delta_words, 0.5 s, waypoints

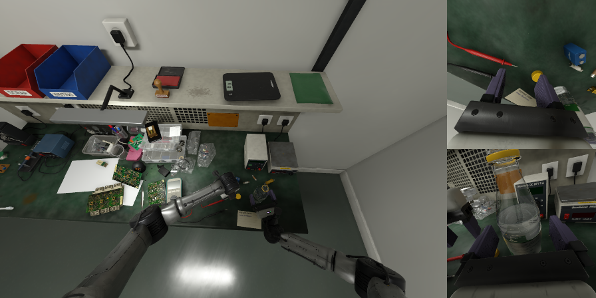R 192 772 177, -21 -1 98, 98 0 21, 94. L 24 798 193, 0 100 0, 87 0 49, 55. Base. Head 0 60. Camera 875, 0 87 50, 100 0 0

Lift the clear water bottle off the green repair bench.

R left 4 down 3 away 18 tipaway 0 close 9 L right 0 B500500500
